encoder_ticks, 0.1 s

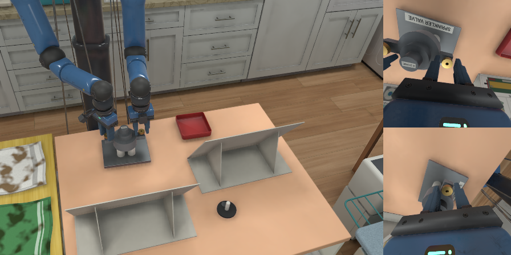R joints -42 20 80 0 -101 -91, 436 106 981, 0 0 -100, -73 -68 0, 35. L joints 4 -2 110 0 -107 8, 416 242 981, 0 0 -100, -21 98 0, 35. Torso joints 845. Base. Camera 1489 264 2040, -71 12 -69, 10 99 8
1569,2278,2963,2049,904,1013,35,2099,2022,3296,2049,827,2138,35,845,0,0,2048

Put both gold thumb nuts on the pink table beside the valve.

1569,2278,2962,2048,905,1319,35,2099,2022,3292,2049,829,1828,35,845,0,0,2048
